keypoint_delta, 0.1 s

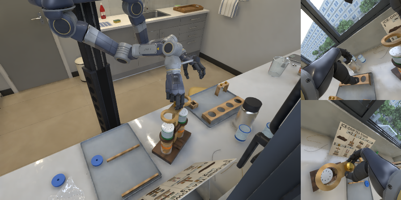R 114 493 564, 0 100 1, 9 1 -100, 34, tips 15 22 125, 24 70 126, 6 70 125, -10 43 57, -22 41 52. L 236 488 782, 32 90 -29, -68 43 60, 72, tips 15 -3 125, 24 -90 125, 6 -90 125, -10 -40 66, -22 -39 59. Base. Camera 800, -1 64 77, 100 1 0

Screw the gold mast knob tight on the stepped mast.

R500500500473500496525499500t500498500i500505500m500503500r500498507l501498506 L500500499498502504504499498t500501500i500500500m500500500r500500500l500500500
